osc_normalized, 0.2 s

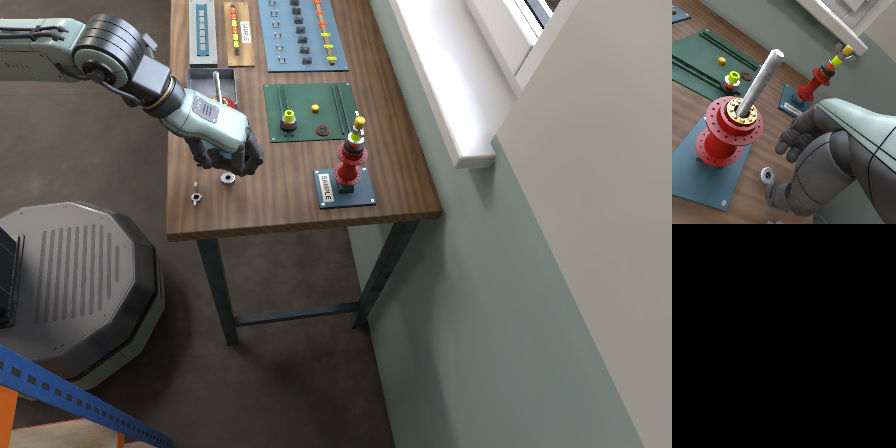R 535 -150 838, -1 0 -100, 97 -24 -1, 41, tips 19 26 148, 31 86 150, 8 86 150, -13 48 80. Base. Camera 529 -666 1467, 23 48 -85, 96 -24 13

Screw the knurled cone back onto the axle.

[0.000, 0.000, -0.020, 0.000, 0.000, 0.000, 0.30, 0.000, 0.000, 0.000, 0.000, 0.000, 0.000, 0.000, 0.000, 0.000, 0.000, 0.000, 0.000, 0.000, 0.000, 0.000]
